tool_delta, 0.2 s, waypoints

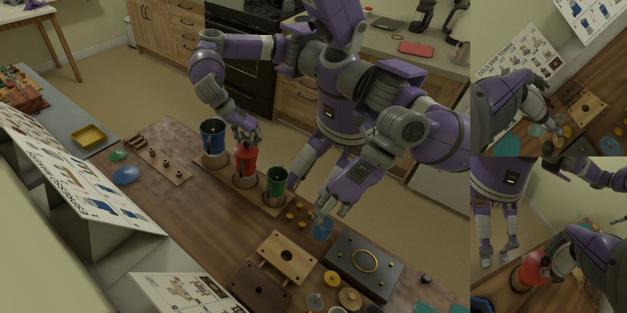R 36 619 714, 3 100 2, 96 -2 -27, 31, tips 15 24 124, 24 70 125, 6 70 126, -10 41 65. L 224 529 379, 0 100 0, 81 0 59, 93, tips 15 7 125, 24 -101 125, 6 -101 125, -10 -40 66. Base. Camera 832, 0 70 72, 100 0 0

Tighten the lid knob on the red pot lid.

R500500501502501444499t500499500i500499500r500500499 L500500500500500500501t500500500i500500500m500500500r500500500 B500500500
